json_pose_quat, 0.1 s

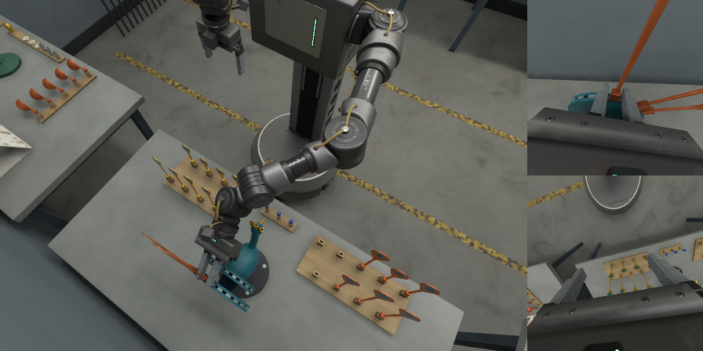R 381 -71 414, 0 0 -100, 0 100 0, 110. L 870 233 249, 88 17 -45, 4 -96 -27, 23. Base. Camera 841 430 1031, -33 -28 -90, -59 81 -4
{"right": {"position": [0.381, -0.071, 0.414], "rotation": [0.000, 0.000, -1.000, 0.000], "gripper": 0.110}, "left": {"position": [0.870, 0.233, 0.249], "rotation": [0.130, -0.851, 0.052, -0.507], "gripper": 0.023}, "base": [0.000, 0.000, 0.000]}

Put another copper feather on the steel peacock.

{"right": {"position": [0.380, -0.071, 0.414]}, "left": {"position": [0.870, 0.233, 0.250], "rotation": [0.130, -0.851, 0.051, -0.506], "gripper": 0.028}}
